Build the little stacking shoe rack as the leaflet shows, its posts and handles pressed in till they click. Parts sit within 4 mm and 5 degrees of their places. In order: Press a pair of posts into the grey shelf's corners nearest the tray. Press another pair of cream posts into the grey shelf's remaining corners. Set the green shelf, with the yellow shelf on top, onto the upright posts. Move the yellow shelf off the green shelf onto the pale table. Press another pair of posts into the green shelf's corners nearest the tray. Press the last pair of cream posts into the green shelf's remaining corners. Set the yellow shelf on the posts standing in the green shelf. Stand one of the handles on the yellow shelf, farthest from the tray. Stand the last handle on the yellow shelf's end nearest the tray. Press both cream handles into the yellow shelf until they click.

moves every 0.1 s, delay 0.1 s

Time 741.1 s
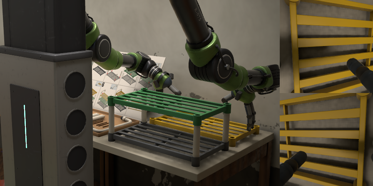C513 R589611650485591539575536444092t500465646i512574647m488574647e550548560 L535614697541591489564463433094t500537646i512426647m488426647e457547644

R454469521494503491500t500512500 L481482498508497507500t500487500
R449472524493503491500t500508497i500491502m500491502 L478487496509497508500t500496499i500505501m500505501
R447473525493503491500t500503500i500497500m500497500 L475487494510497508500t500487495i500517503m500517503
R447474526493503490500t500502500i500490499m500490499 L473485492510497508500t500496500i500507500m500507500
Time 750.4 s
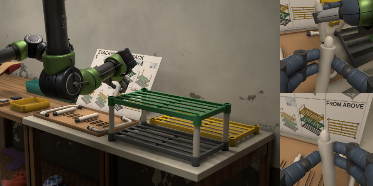C513 R479592690516564575594513469014t500485643i512516646m488517646e440564571 L446582671577561519537482409014t500515643i512484645m488484646e333559620

R529462482520493491500 L530479457510509479500
R530461481520494491500 L530476458510509479500t500472485i500526487m500527486
R531460479521493491500 L531473459510508479500
R533460477521493492500 L532471460510508479500
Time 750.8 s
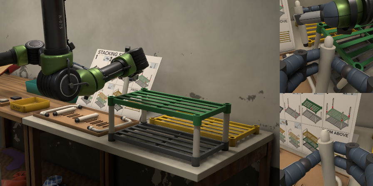C513 R489578684515543589598509480014t500485643i512516646m488516646e439564568 L456574656591539517524486404014t500515643i512484645m488484646e325557624

R533461476520493492500 L532472462510508480500
R532465476519494492500 L529474465509508482500
R527474479516495493500 L525482470507506484500
R522486483512496495500 L519492476506505487500
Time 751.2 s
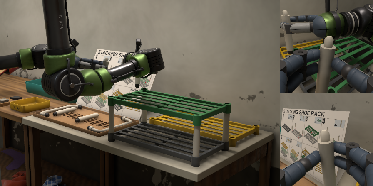C513 R500565677510520598599503489014t500485643i512516646m488516646e442564570 L467564644598515512513492401014t500515643i512484645m488484646e326559632

R514497489508497497500 L513501484504504491500
R507505494 L506507491
R502506497502500499500 L502507496501501498500
hold
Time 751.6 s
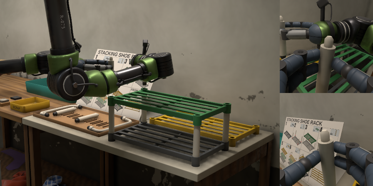C513 R505564673507511599600500493014t500485643i512516646m488516646e445564571 L472564639600505508509495400014t500515643i512484645m488484646e330560635

hold
Rt500528485m500472486
hold
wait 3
R498499500 L498500500
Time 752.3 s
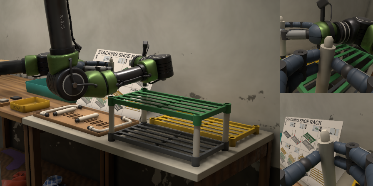C513 R505565673508510599600500492014t500485643i512516646m488516646e445564571 L472565638600505508509496400014t500515643i512484645m488484646e330560636

hold
hold
Lt500473486i500527487m500528486
hold
hold
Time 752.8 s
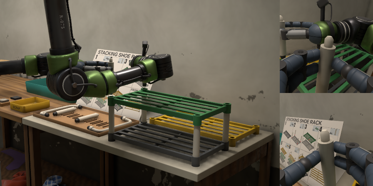C513 R505565673508510599600500492014t500485643i512516646m488516646e444564571 L472565639600505508509496400014t500515644i512485645m488484646e330560635

R499500500 L500500499
R498502501501499499500 L500502498501500499500
R498504501 L501503498501500498500
R498505501 L500504499
R499506500 L500504500
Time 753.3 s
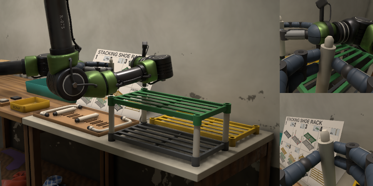C513 R504566673507509599600499493014t500485643i512516646m488516646e445564571 L472566638600504508509496400014t500515644i512485645m488484646e330560636

R499505500t500527486i500471485 L499505500
R499505499 L499506499
R499505499 L499506499
R499506499 L499505499
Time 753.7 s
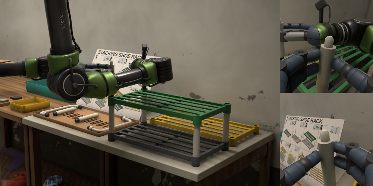C513 R504568674507509599600499493014t500485643i512516646m488516646e445564571 L472568638600503508509496400014t500515644i512485645m488484646e330560636

R499506500 L499505500
R499506500 L499506500
R499506500 L499506500
R499506499 L499506499
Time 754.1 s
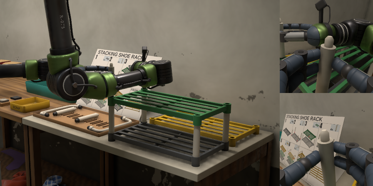C513 R504570674507509599600499493014t500485643i512516646m488516646e445564571 L472570638600503508509496400014t500515644i512485645m488484646e330560636

R499505499 L499505499
R499507499 L499506499
R500508500 L500508500
R500510500 L500509500
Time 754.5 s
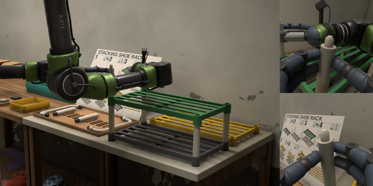C513 R504570673507509599600499493014t500485643i512516646m488516646e445563571 L472571638600502508509497400014t500515644i512485645m488484646e331560636

R500512500 L500511500
R500513500t500530482i500473487m500474488 L500512500
Lt500470482i500524489m500525488
hold
